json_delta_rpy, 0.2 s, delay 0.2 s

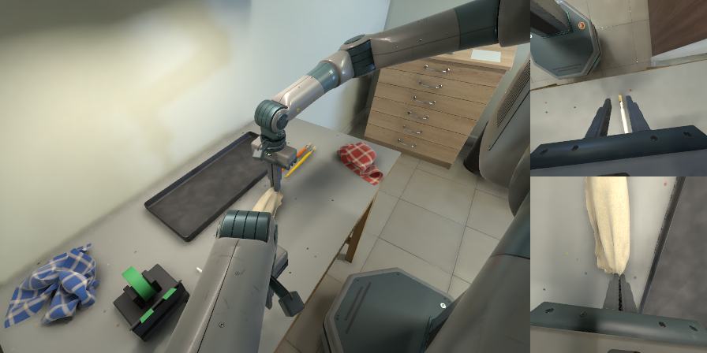R 552 60 795, 1 -4 -100, 100 3 1, 3. L 345 399 829, 0 1 -100, 4 100 1, 34. Base. Camera 194 531 1378, 48 -56 -67, -79 -61 -5

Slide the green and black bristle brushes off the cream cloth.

{"right": {"grip": 0.00}, "left": {"position": {"x": 12.4, "y": -7.3, "z": 9.1}, "rotation": {"roll": -0.1, "pitch": 0.1, "yaw": -7.2}, "grip": 0.34}}
